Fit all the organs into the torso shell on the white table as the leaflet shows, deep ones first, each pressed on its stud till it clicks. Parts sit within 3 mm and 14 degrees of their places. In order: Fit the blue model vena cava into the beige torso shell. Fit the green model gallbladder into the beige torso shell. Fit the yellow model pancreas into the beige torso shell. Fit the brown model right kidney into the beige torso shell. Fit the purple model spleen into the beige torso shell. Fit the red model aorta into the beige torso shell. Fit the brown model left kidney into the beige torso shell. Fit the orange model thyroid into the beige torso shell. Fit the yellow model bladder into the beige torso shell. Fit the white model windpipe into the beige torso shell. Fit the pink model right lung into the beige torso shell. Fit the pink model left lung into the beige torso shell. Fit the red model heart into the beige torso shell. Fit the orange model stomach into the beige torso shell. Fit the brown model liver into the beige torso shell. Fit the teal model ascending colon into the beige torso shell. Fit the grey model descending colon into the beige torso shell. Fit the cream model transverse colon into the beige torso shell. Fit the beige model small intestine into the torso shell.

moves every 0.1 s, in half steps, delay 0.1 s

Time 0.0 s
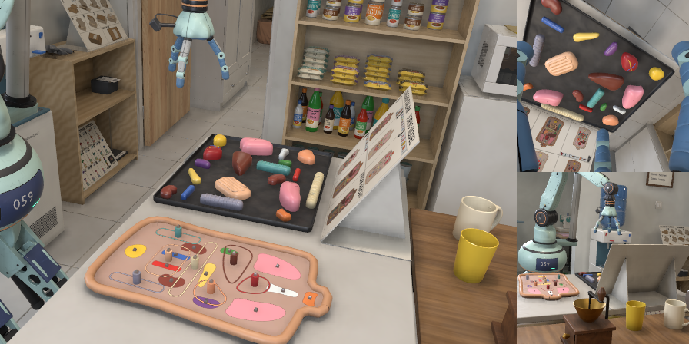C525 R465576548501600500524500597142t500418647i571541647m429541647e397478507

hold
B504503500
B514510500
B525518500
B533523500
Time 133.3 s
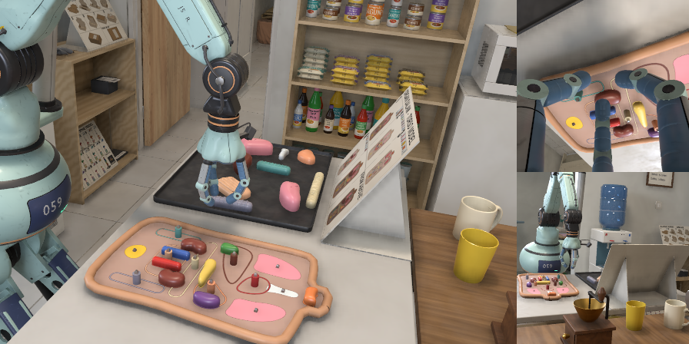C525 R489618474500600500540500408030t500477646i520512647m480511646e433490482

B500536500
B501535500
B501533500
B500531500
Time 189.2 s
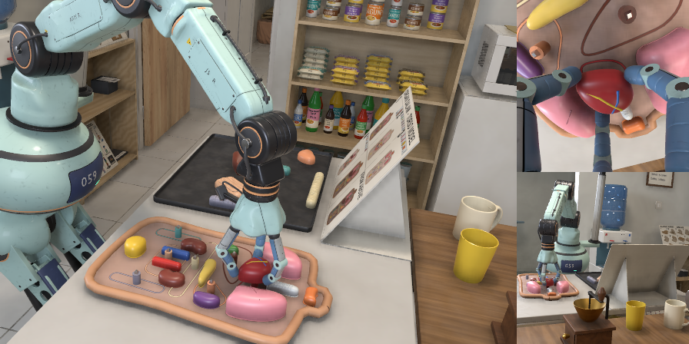C525 R508630429500600500595500530052t500466646i530517646m469517646e453522478

hold
Ri502501500
R499488502
R499474502t500499500i501501500
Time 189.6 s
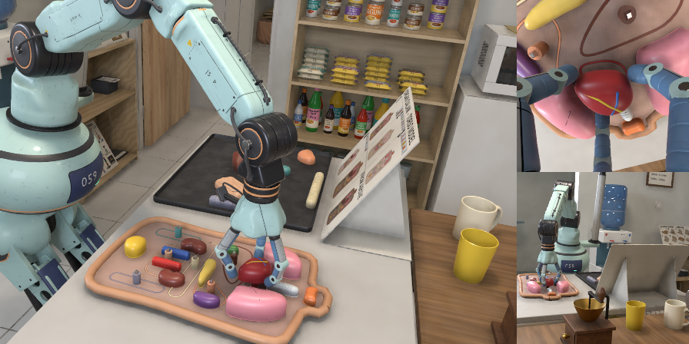C525 R508631430500600500595500530059t500463646i532519646m467519646e453522478

R503456508m500501500
R506444519500498500500t500499501
R511456544500494500500
R517482572500492500500
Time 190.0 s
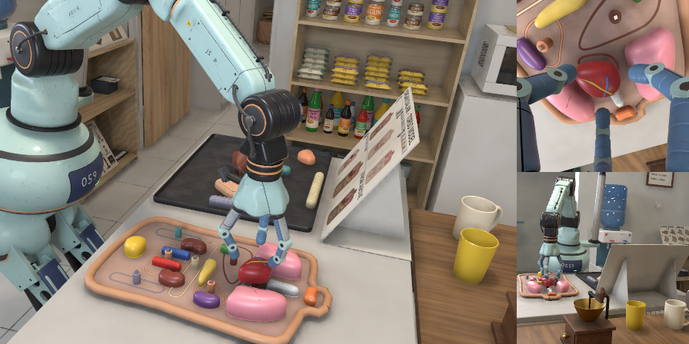C525 R509620435501600500595500532060t500461647i533519646m467519646e451515483

R525498596502490501500
R529500614502486501500
R529500623500486500500
R529498623500486500500
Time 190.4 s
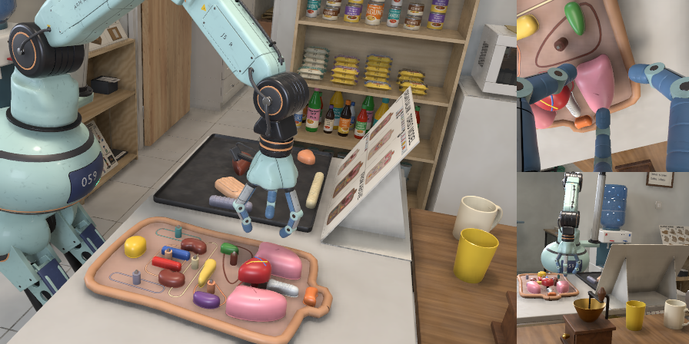C525 R515620455500600500592500540060t500461647i533519646m467519646e453510491

R530500626502486501500
R531500624502486501500
R531500624500486500500
R530500626500486500500
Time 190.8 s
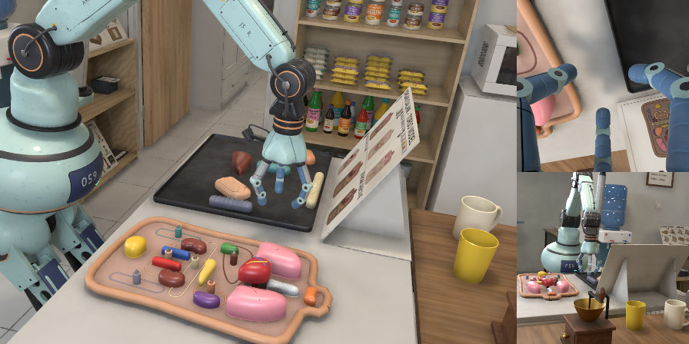C525 R522620486500600499586500550060t500461647i533519646m467519646e456505508

R531500624502486501500
R531500624502486501500
R532500626501484498500
R531500624501484498500
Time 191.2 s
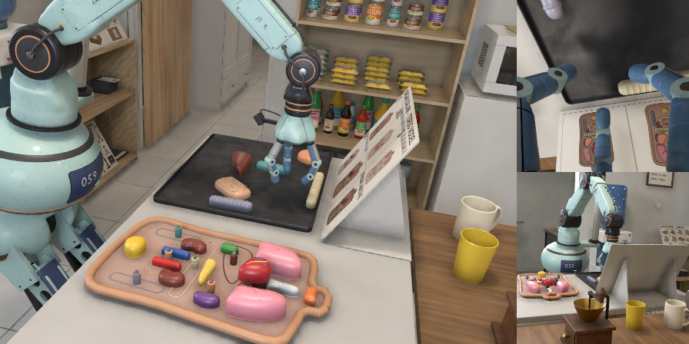C525 R528620511500600499581501558060t500461647i533519646m467519646e458506517

R531500624502486501500
R529500623502486501500
R529500623503486499500
R531500624501486498500
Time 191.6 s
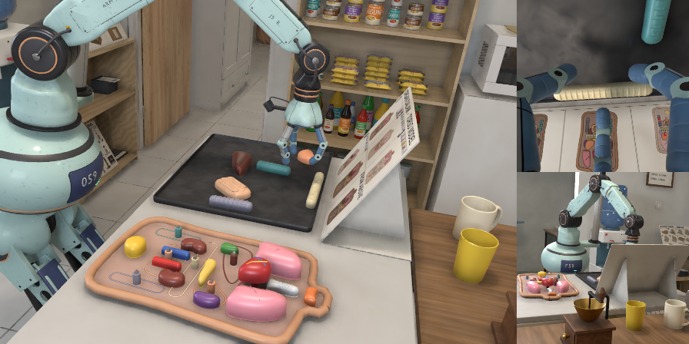C525 R535620538500600500574501567060t500461647i533519646m467519646e462510530

R530506626500486500500
R531512624500486500500
R528522616503486499500
R524532602503488499500
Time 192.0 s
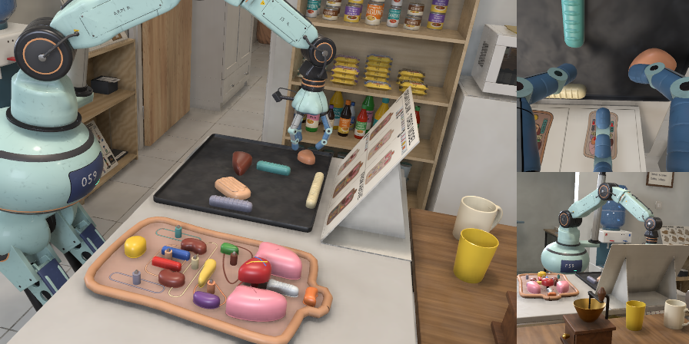C525 R542622569500600500566501575060t500461647i533519646m467519646e468522547

R519532577501492498500
R514526552501494498500
R507514526
hold
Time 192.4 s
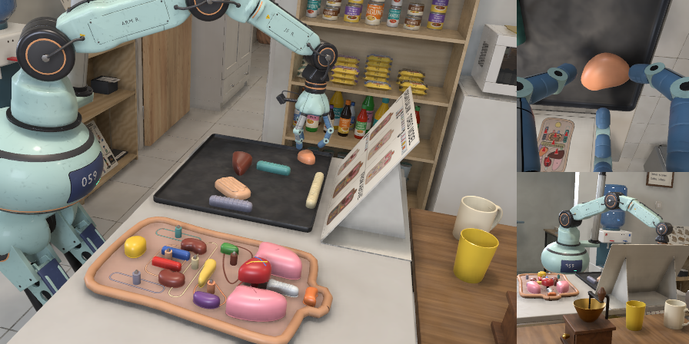C525 R545627581500600500562500579060t500461647i533519646m467519646e470531553

hold
R497518501
R495538502
R496540503500502500500
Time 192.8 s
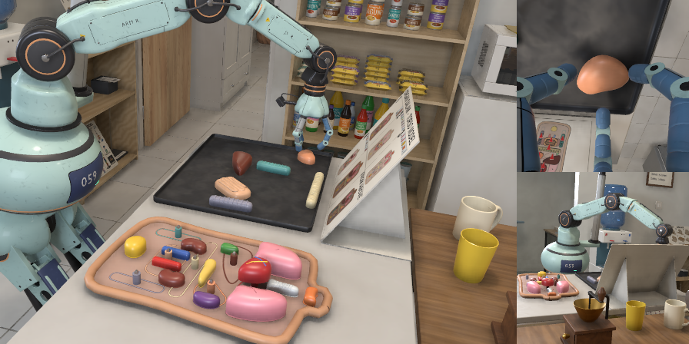C525 R545630581500600500562500579060t500461647i533519646m467519646e470532554

R499532502
R500524500
R500518500
R500510500
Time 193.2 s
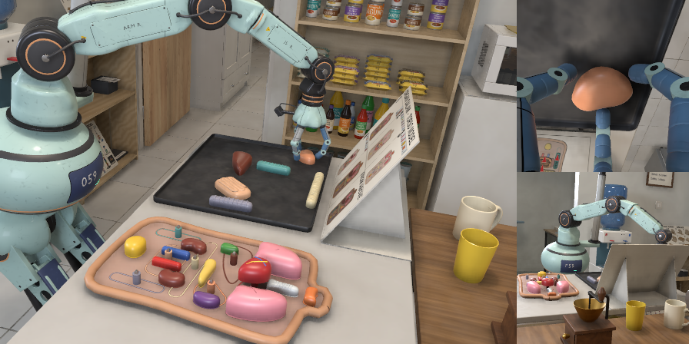C525 R545637581500600500563500578060t500461647i533519646m467519646e471536555

hold
hold
Rt500505500i497498501m504498501
hold
Rt500505500i496497500m504497500
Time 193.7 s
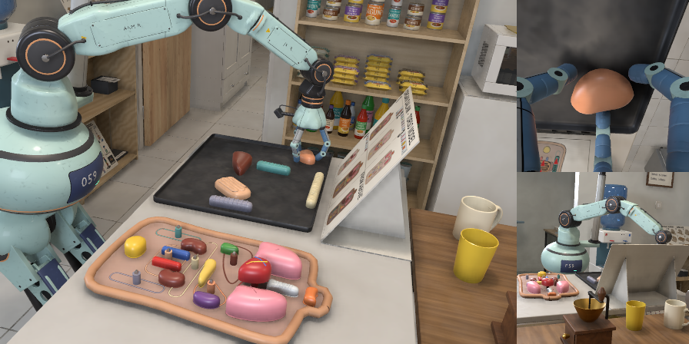C525 R545638581500600500563500578057t500464647i532519647m468519647e472537555

Rt500505500i495497500m505497500
Rt500505500i495497500m505497500
Rt500501500i495497500m501499500
Rt500503499i496498499m504497498
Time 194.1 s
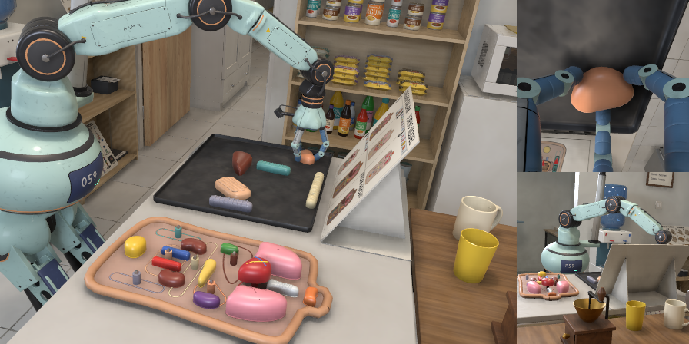C525 R545638581500600500563500578049t500468647i528516647m471517648e472537555

Rt500507498i493496497m509495497
Rt500508497i492495496m510494496
hold
hold
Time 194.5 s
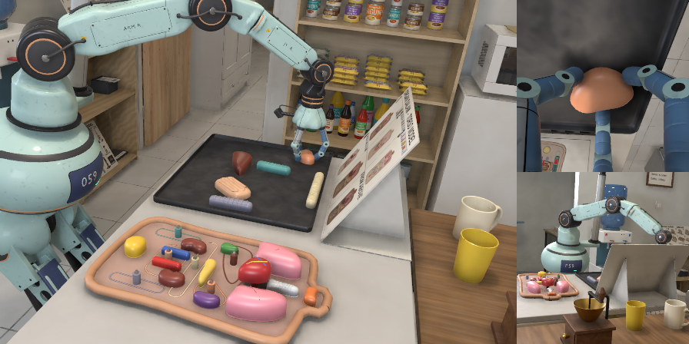C525 R545638581500600500563500578047t500469647i527515646m472516647e472537555

Rt500507498i493496498
hold
R499496497
R495484484500498500500
R489470465
R478452437500496500500
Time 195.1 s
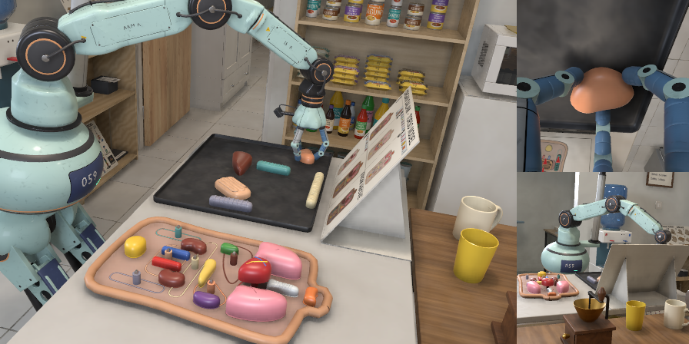C525 R544636580500600500562500578047t500469646i527515646m472516646e471535554

R470440415500494500500
R463434398500492500500
R460440385499492502500
R459464382499492502500
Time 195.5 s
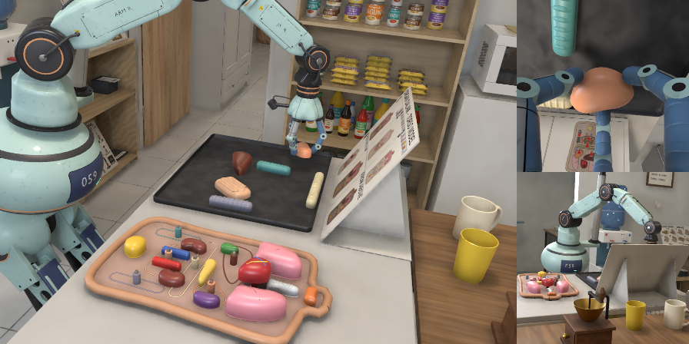C525 R538624563501600500559499581047t500469646i527515646m472516646e466517543

R457488381499492502500
R457498381499492502500
R459500382499492502500
R457500381499492502500
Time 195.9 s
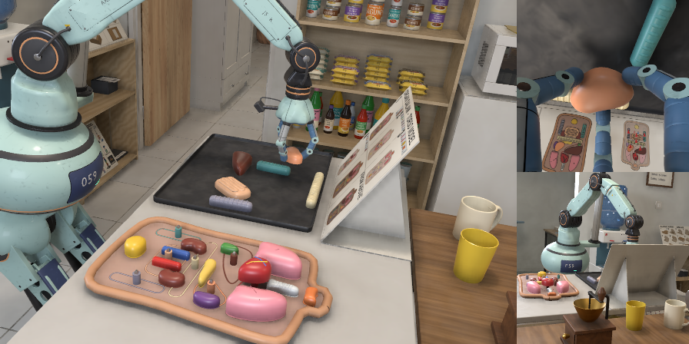C525 R528620533501600501553499585047t500469646i527515646m472516646e458504527

R459500382499492502500
R458500384499492502500
R459500382500492500500
R460500385500492500500
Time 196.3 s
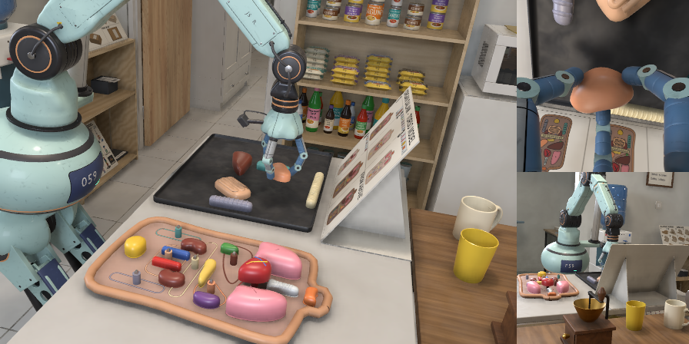C525 R518620507500600501547499588047t500469646i527515646m472516646e453500515

R459500382497492501500i492497498m508493497
R459498382497492501500
R458500384500492500500
R458500384500492500500
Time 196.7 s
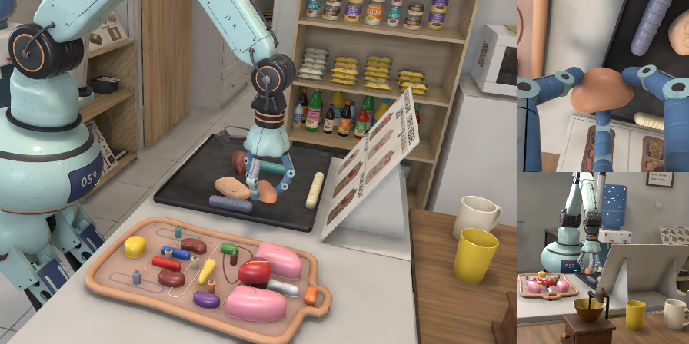C525 R510620484500600501543499591047t500469646i527516646m472516646e450499507

R459500382497492501500
R459500382497492501500
R458500384500492500500
R459504382500494500500
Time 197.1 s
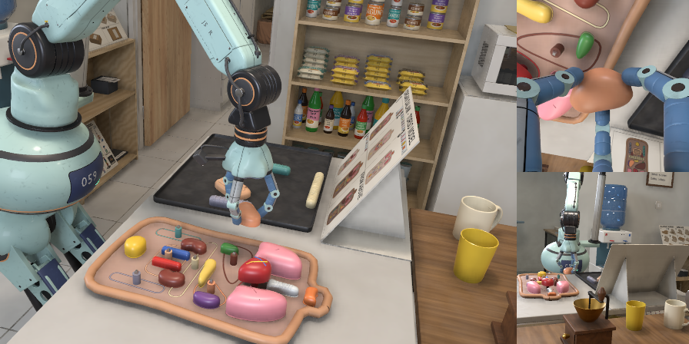C525 R501620458500600501537499593047t500469646i526516646m472516647e446501495

R459506387498494499500
R463512393498492499500
R467514407497492501500
R477514432
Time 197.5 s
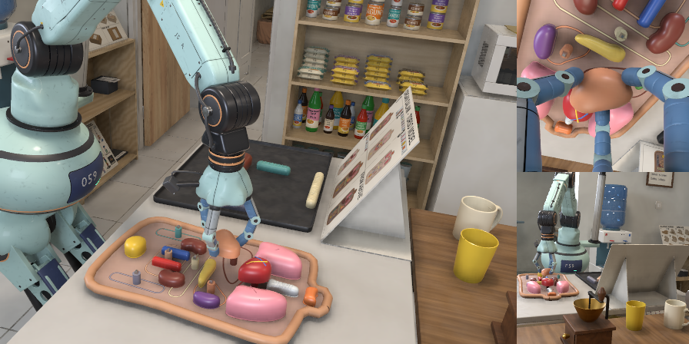C525 R492621433500600501531499595046t500469646i526516646m472516647e443507482

R485510459498498499500
R494504481
hold
hold
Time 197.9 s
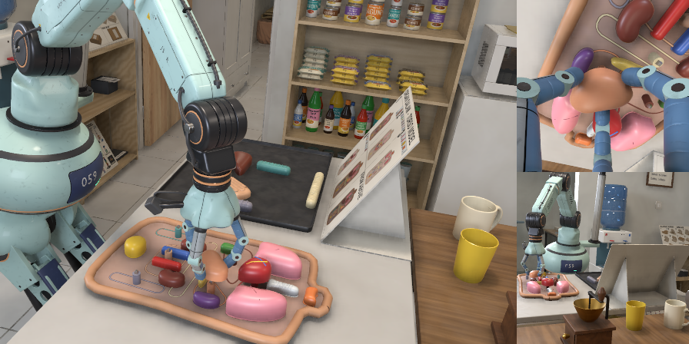C525 R488624423500600500529500596046t500469646i526516646m472516647e442511476

hold
hold
R498508499500494500500
R496518498500490500500
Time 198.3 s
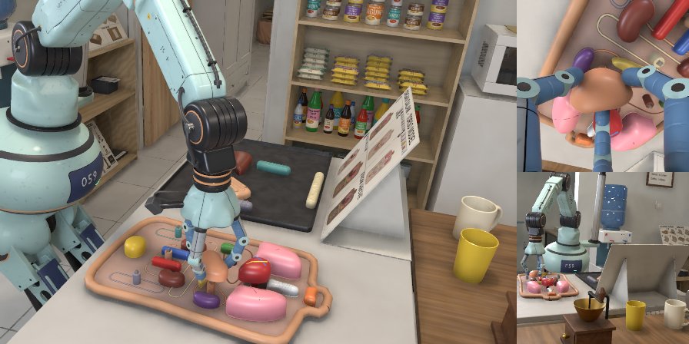C525 R488624423500600500529500596046t500469646i526516646m472516647e442511476

R496522498
R498520499
R500516500i494496498m509494497
R500514500
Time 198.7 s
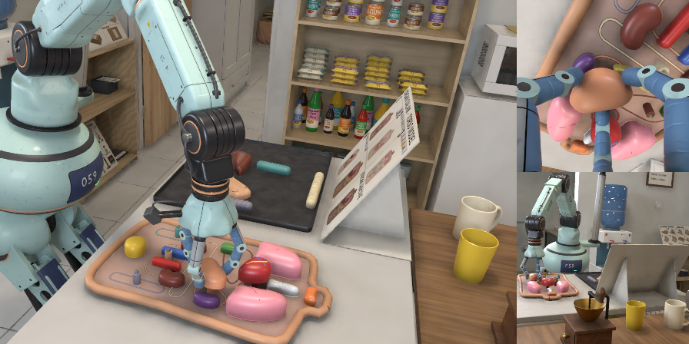C525 R488628422500600500525500597046t500469646i526516646m472516647e443513475

R500512500
R500510500
R500508500
R500508500
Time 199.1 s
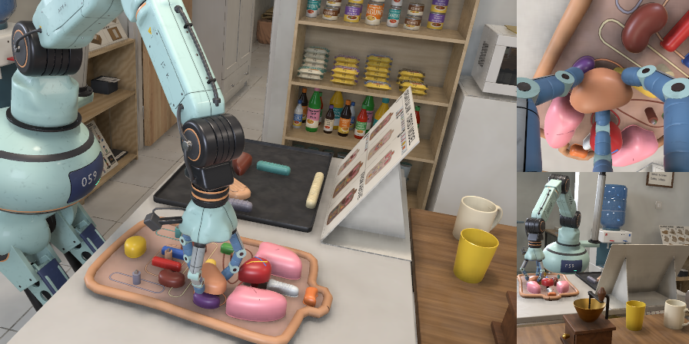C525 R488631422500600500525500597046t500469646i527515646m472516646e444514474

hold
hold
R500500500
hold
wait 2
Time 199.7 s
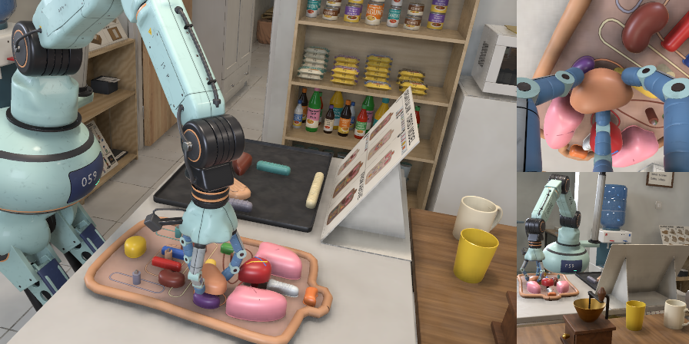C525 R488631422500600500525500597047t500469646i527515646m472516646e444514475

R500500500
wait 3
Ri495497498m508493497
R500502500t500503499i498499499m504497499
R500506500t500499500i501500500m500501500
Rt500497500i502501500m498501500
Rt500497500i503502500m497501500
R500502500
Ri501501500
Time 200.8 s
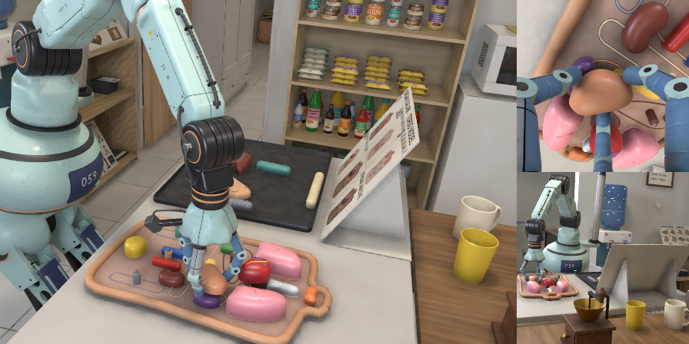C525 R488631422500600500525500597051t500466646i529516646m470518647e444515474

R500492500
R500478500m499501500
R499462506t500499500i501500500
R501450516502504501500t500498500i502501500
